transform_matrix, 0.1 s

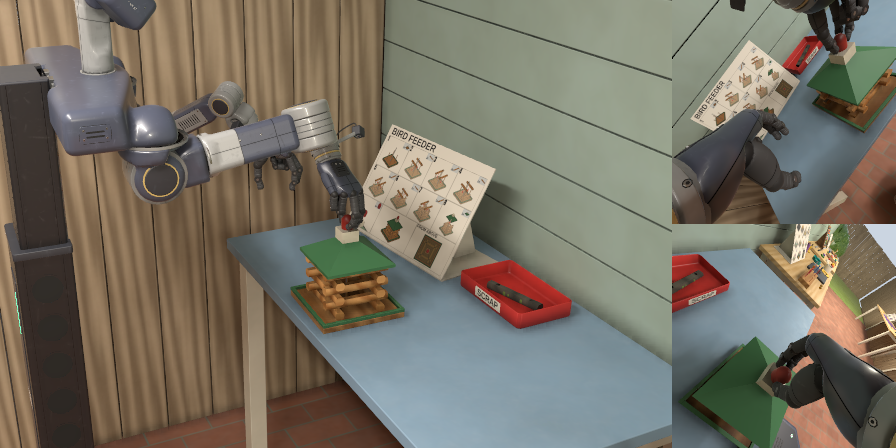R 533 -80 215, 0 0 -100, 17 -99 0, 21, tips 15 29 124, 24 65 125, 6 65 125, -10 43 56, -22 42 51. L 456 163 226, 0 0 -100, -94 35 0, 60, tips 15 -9 124, 24 -84 126, 6 -85 126, -10 -40 66, -21 -39 59. Base. Camera -254 -1771 1021, 38 84 -40, 91 -41 1
right matrix: 0.986 0.170 -0.001 0.533 0.170 -0.986 -0.004 -0.080 -0.002 0.004 -1.000 0.215; gripper: 0.021; thumb: 0.015 0.029 0.124; index: 0.024 0.065 0.125; middle: 0.006 0.065 0.125; ring: -0.010 0.043 0.056; little: -0.022 0.042 0.051
left matrix: -0.346 -0.938 0.003 0.456 -0.938 0.346 -0.001 0.163 0.000 -0.003 -1.000 0.226; gripper: 0.060; thumb: 0.015 -0.009 0.124; index: 0.024 -0.084 0.126; middle: 0.006 -0.085 0.126; ring: -0.010 -0.040 0.066; little: -0.021 -0.039 0.059
base: 0.000 0.000 0.000

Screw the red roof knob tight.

right matrix: 0.985 0.171 -0.001 0.533 0.171 -0.985 -0.003 -0.080 -0.002 0.003 -1.000 0.215; gripper: 0.025; thumb: 0.015 0.026 0.124; index: 0.024 0.068 0.125; middle: 0.006 0.068 0.125
left matrix: -0.346 -0.938 0.003 0.456 -0.938 0.346 -0.001 0.163 -0.001 -0.003 -1.000 0.226; little: -0.021 -0.040 0.059
